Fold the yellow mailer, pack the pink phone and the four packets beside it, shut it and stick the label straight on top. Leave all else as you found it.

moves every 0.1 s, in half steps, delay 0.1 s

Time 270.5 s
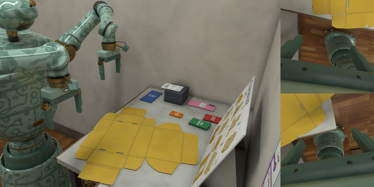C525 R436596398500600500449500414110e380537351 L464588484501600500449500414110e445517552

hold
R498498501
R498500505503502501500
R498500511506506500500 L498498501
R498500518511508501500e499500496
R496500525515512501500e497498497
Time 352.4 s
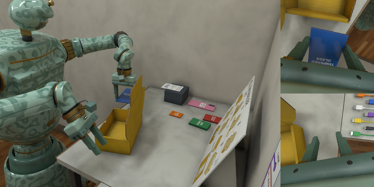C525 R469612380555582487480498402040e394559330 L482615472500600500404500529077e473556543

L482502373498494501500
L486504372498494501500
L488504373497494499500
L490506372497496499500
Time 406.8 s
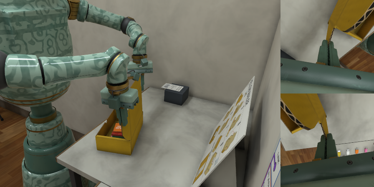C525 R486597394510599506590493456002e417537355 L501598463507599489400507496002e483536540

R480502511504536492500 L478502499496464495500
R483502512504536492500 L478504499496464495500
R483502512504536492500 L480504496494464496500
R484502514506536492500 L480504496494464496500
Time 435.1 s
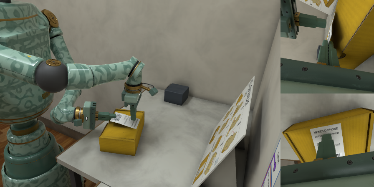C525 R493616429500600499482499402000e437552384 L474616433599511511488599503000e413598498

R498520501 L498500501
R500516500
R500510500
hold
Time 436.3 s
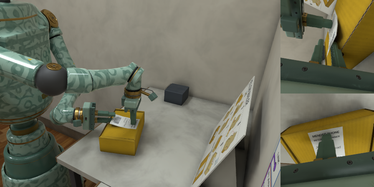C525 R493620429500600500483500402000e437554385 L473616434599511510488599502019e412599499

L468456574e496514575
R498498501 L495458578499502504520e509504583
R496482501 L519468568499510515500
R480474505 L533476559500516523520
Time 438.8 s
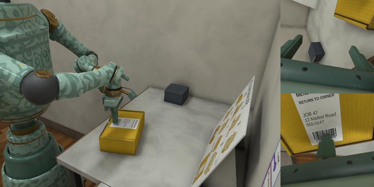C525 R473621433501600500483500402000e433555373 L479601471585550484451587510110e424585551

R497466486501500502512
R495430468501500502540
R493426443500500500533
R489446424500500500537
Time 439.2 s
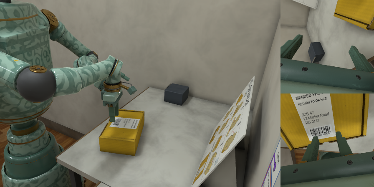C525 R473612428500600500483500402045e433551369 L480601471585550484451587510110e424585551

R491454412
R491458410501500502535
R491456410
R489460417
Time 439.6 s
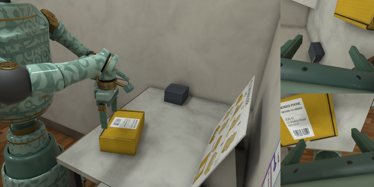C525 R471602409501600501482501402110e427544354 L480601471585550484451587510110e424585551

R493474448
R496490482
hold
R500498500
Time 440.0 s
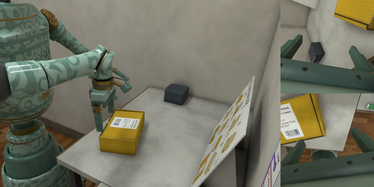C525 R470598400500600501483501402110e421541346 L480601471585550484451587510110e424585551

hold
hold
hold
hold
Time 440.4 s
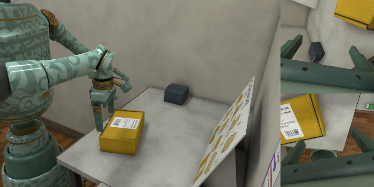C525 R470598400500600500483500402110e421540346 L480601471585550484451587510110e424585551

hold
hold
hold
hold
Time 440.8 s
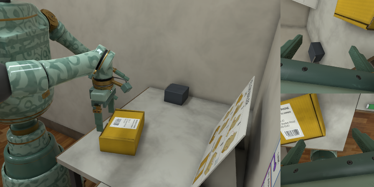C525 R470598400500600500483500402110e421540346 L480601471585550484451587510110e424585551

hold
hold
hold
hold
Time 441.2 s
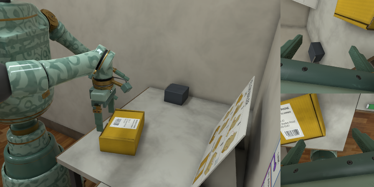C525 R470598400500600500483500402110e421540346 L480601471585550484451587510110e424585551

done
